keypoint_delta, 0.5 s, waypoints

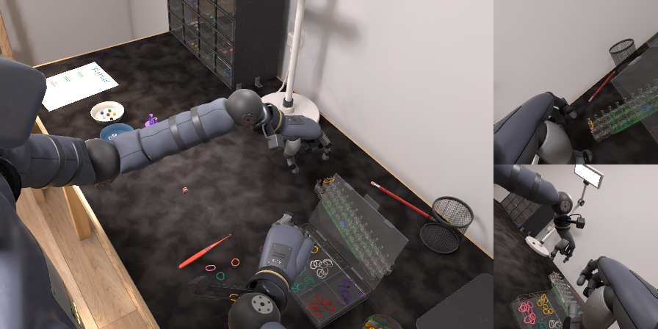R 109 723 542, 30 77 56, 21 -62 75, 18, tips 17 24 107, 17 70 108, 7 43 75, -10 40 66, -21 39 59. L 178 750 797, 28 96 0, -90 26 -35, 38, tips 15 -10 124, 16 -84 125, 6 -44 75, -10 -40 66, -21 -39 59. Camera 850, 3 69 72, 100 -5 0

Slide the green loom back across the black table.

R500500500500503496502497503t500500500i500500500m500500499r500500500l501500499 L387486486536492565535461561t500500500i500500500m500500500r500500500l500500500
